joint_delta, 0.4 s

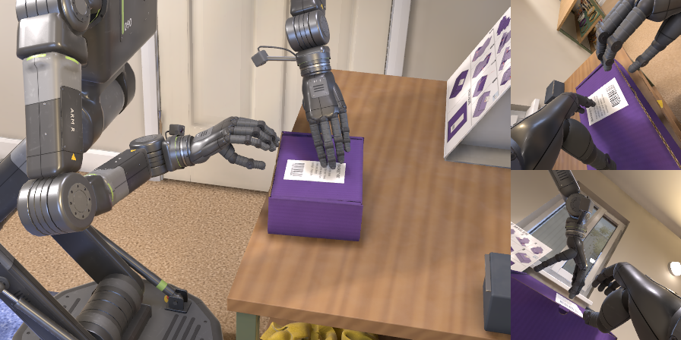R joints 20 41 -84 121 -86 -78 102, 375 -86 881, 91 11 -39, 39 5 92, 44, tips 15 18 124, 21 77 126, 4 77 126, -12 75 122, -28 80 110. L joints 101 22 -118 103 67 -35 18, 471 0 868, 20 16 -97, -30 95 10, 96, tips 15 12 123, 21 -106 124, 5 -114 125, -12 -107 122, -28 -103 103. Torso joints 289. Base. Camera 679 -1459 1662, -20 84 -50, 97 24 2

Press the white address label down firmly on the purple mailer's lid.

R498634531613605534498546t500476500i500523500m500523500r500523500l500519496 L479496494539413478582500t500499501i500500500m499507500r500500500l500500500 B500500500
